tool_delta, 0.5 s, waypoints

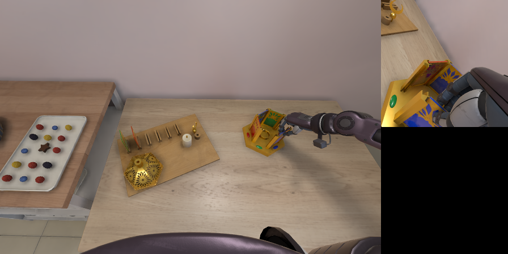R 344 513 322, -4 100 4, -53 -5 84, 0, tips 12 33 104, 20 45 105, 5 45 105, -9 36 47, -18 35 42. Base. Head 0 56. Camera 631, 0 83 56, 100 0 0

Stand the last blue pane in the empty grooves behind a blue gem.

R499499508499500500500t500503499i500499499m500498499r500499501l500500501 B500500500
